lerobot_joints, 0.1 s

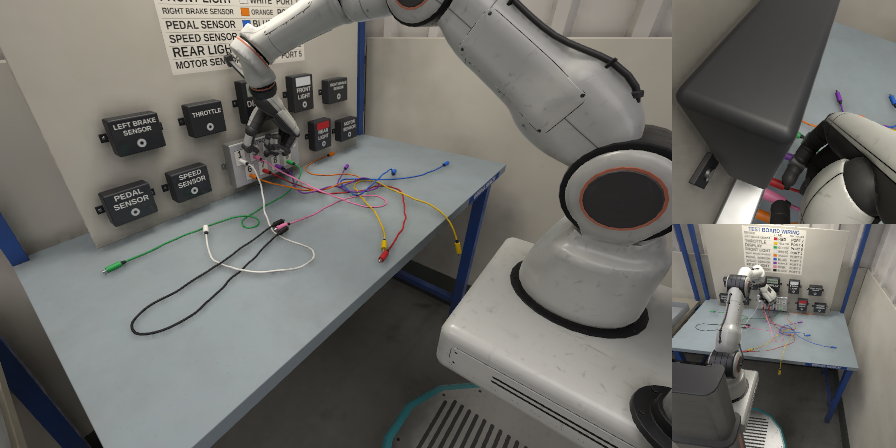R joints -1 46 62 -40 71 90, 841 -32 109, 31 33 -89, -4 -93 -36, 8, tips 25 45 155, 25 88 157, 9 62 103, -14 59 90, -31 56 83. Torso joints 488. Base. Camera 85 503 422, 57 -64 -52, -76 -65 -2
{"j1.pos": -0.7, "j2.pos": 46.1, "j3.pos": 61.9, "j4.pos": -39.5, "j5.pos": 71.0, "j6.pos": 90.5, "grip.pos": 6, "thumb_x.pos": 25.0, "thumb_y.pos": 45.2, "thumb_z.pos": 154.9, "index_x.pos": 25.1, "index_y.pos": 88.1, "index_z.pos": 156.8, "middle_x.pos": 9.2, "middle_y.pos": 61.5, "middle_z.pos": 102.8, "ring_x.pos": -14.4, "ring_y.pos": 59.2, "ring_z.pos": 90.2, "little_x.pos": -30.7, "little_y.pos": 55.7, "little_z.pos": 83.2, "t1.pos": 487.8, "forward.pos": 0.0, "left.pos": 0.0, "turn_left.pos": 0.0}

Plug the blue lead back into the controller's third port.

{"j1.pos": 0.2, "j2.pos": 41.3, "j3.pos": 66.8, "j4.pos": -42.8, "j5.pos": 72.5, "j6.pos": 94.3, "grip.pos": 6, "thumb_x.pos": 24.5, "thumb_y.pos": 44.2, "thumb_z.pos": 154.9, "index_x.pos": 25.1, "index_y.pos": 87.9, "index_z.pos": 156.6, "middle_x.pos": 9.2, "middle_y.pos": 61.6, "middle_z.pos": 105.0, "ring_x.pos": -14.1, "ring_y.pos": 58.3, "ring_z.pos": 92.2, "little_x.pos": -29.8, "little_y.pos": 55.8, "little_z.pos": 84.4, "t1.pos": 487.9, "forward.pos": 0.0, "left.pos": 0.0, "turn_left.pos": 0.0}
